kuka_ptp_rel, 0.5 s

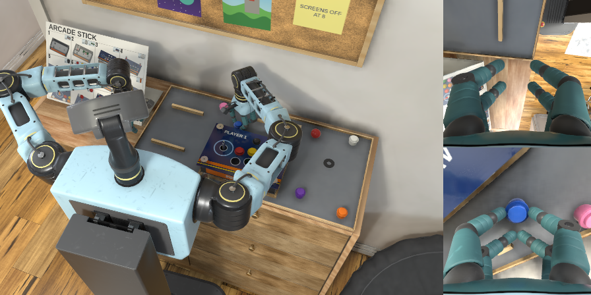R joints 79 24 -87 63 82 -84 -10, 581 -148 36, 0 0 -100, 64 77 0, 28, tips 19 -22 131, 19 22 131, -19 7 127, -19 -8 126. L joints 104 57 -97 125 -81 89 -112, 384 179 161, 0 0 -100, -100 0 0, 34, tips 18 25 131, 19 -25 131, -19 -25 131, -19 25 131. Torso joints 803. Base. Camera -392 -354 1227, 57 17 -81, 26 -96 -1

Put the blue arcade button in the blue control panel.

R: PTP_REL {A1 2.00, A2 0.89, A3 0.98, A4 1.69, A5 0.85, A6 -2.53, A7 0.57}
R: GRIP(13.3)
